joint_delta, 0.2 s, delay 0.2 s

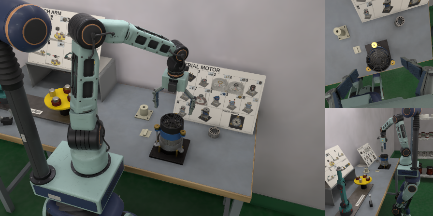R joints -15 9 -56 114 9 60 -46, 343 -234 241, 1 0 -100, 1 -100 0, 136. Torso joints 385. Base. Camera -639 -455 1057, 75 21 -63, 29 -96 3

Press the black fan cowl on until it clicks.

R486463500450462573537501 B500500500
